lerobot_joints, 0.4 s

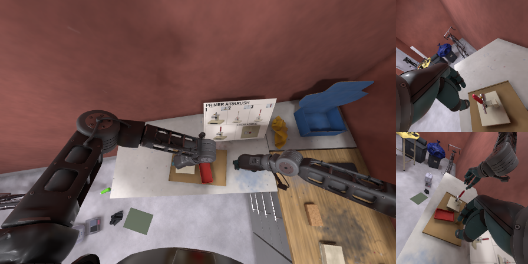R joints 75 70 -117 122 91 -27 -45, 330 -191 271, 0 1 -100, 12 99 1, 21, tips 15 29 124, 23 65 125, 6 65 125, -10 40 66. L joints 69 15 -113 97 76 -102 -163, 335 92 232, -2 1 -100, 28 -96 -1, 32, tips 15 -23 124, 24 -71 125, 6 -70 125, -10 -40 67. Torso joints 732. Base. Head 6 69. Camera 216 6 970, 36 4 -93, 11 -99 0
{"right_j1.pos": 74.8, "right_j2.pos": 70.2, "right_j3.pos": -116.6, "right_j4.pos": 122.1, "right_j5.pos": 90.7, "right_j6.pos": -27.5, "right_j7.pos": -44.8, "right_grip.pos": 22, "right_thumb_x.pos": 15.0, "right_thumb_y.pos": 28.7, "right_thumb_z.pos": 124.1, "right_index_x.pos": 23.5, "right_index_y.pos": 64.8, "right_index_z.pos": 124.8, "right_middle_x.pos": 6.1, "right_middle_y.pos": 64.9, "right_middle_z.pos": 125.2, "right_ring_x.pos": -10.4, "right_ring_y.pos": 40.5, "right_ring_z.pos": 65.9, "left_j1.pos": 69.2, "left_j2.pos": 14.6, "left_j3.pos": -113.1, "left_j4.pos": 96.9, "left_j5.pos": 76.4, "left_j6.pos": -102.0, "left_j7.pos": -163.3, "left_grip.pos": 33, "left_thumb_x.pos": 14.9, "left_thumb_y.pos": -23.4, "left_thumb_z.pos": 124.5, "left_index_x.pos": 23.7, "left_index_y.pos": -70.5, "left_index_z.pos": 125.3, "left_middle_x.pos": 6.1, "left_middle_y.pos": -69.9, "left_middle_z.pos": 125.4, "left_ring_x.pos": -9.9, "left_ring_y.pos": -40.2, "left_ring_z.pos": 66.5, "t1.pos": 732.3, "forward.pos": 0.0, "left.pos": 0.0, "turn_left.pos": 0.0, "pan.pos": 6.1, "tilt.pos": 68.7}

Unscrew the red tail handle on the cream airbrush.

{"right_j1.pos": 74.8, "right_j2.pos": 70.3, "right_j3.pos": -116.6, "right_j4.pos": 122.1, "right_j5.pos": 90.7, "right_j6.pos": -27.5, "right_j7.pos": -44.8, "right_grip.pos": 22, "right_thumb_x.pos": 14.6, "right_thumb_y.pos": 28.4, "right_thumb_z.pos": 123.9, "right_index_x.pos": 23.5, "right_index_y.pos": 64.9, "right_index_z.pos": 124.8, "right_middle_x.pos": 6.1, "right_middle_y.pos": 65.1, "right_middle_z.pos": 125.2, "right_ring_x.pos": -10.4, "right_ring_y.pos": 40.5, "right_ring_z.pos": 66.0, "left_j1.pos": 69.1, "left_j2.pos": 13.4, "left_j3.pos": -115.2, "left_j4.pos": 93.8, "left_j5.pos": 76.5, "left_j6.pos": -99.4, "left_j7.pos": -164.6, "left_grip.pos": 24, "left_thumb_x.pos": 15.0, "left_thumb_y.pos": -28.0, "left_thumb_z.pos": 123.5, "left_index_x.pos": 23.7, "left_index_y.pos": -68.4, "left_index_z.pos": 124.3, "left_middle_x.pos": 6.1, "left_middle_y.pos": -67.8, "left_middle_z.pos": 124.4, "left_ring_x.pos": -9.9, "left_ring_y.pos": -40.2, "left_ring_z.pos": 65.5, "t1.pos": 732.1, "forward.pos": 0.0, "left.pos": 0.2, "turn_left.pos": 0.0, "pan.pos": 6.1, "tilt.pos": 68.7}
